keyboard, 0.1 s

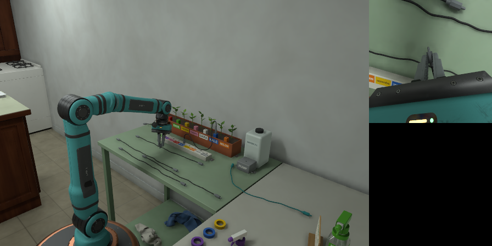R -131 764 1562, -4 98 -17, -97 0 22, 12. Base. Camera 816, 0 37 93, 100 -1 0

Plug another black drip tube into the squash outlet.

> d13 r5 s4 i6 l1 x12
